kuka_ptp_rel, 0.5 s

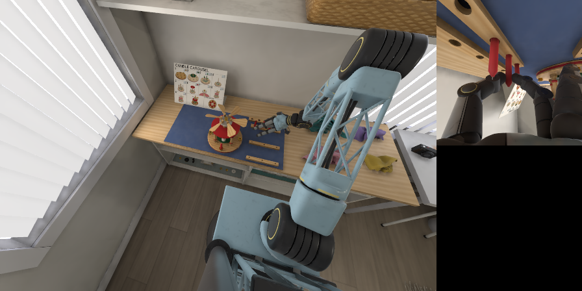R joints 8 49 -2 111 86 46 121, 738 75 84, 31 65 -69, -89 46 4, 8, tips 0 -18 176, 30 112 167, 0 13 178, -30 117 163. Torso joints 523. Base. Camera 6 221 898, 49 13 -86, 26 -96 0

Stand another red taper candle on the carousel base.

PTP_REL {A1 -2.87, A2 -1.64, A3 -0.70, A4 -0.84, A5 -16.20, A6 6.74, A7 0.37}
GRIP(0.0)
SET_index({index_x 0.0, index_y -7.4, index_z 4.9})
SET_ring({ring_x 0.0, ring_y -12.5, ring_z 8.1})
